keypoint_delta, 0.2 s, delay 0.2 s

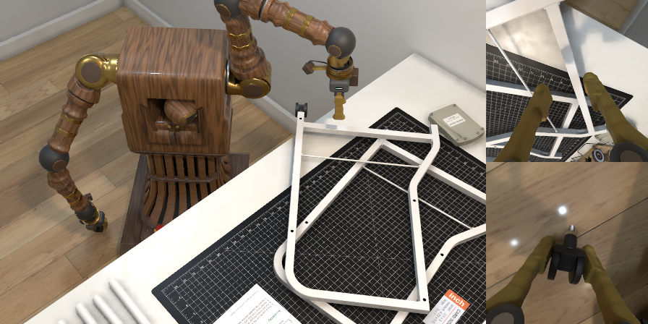R -550 1832 1227, 1 94 34, 100 0 -2, 32. L 269 1001 1049, 14 99 0, 16 -2 99, 43. Camera 1878, 1 76 65, 100 -1 0

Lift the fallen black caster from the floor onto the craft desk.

R490413468531499501469499502 L500500500
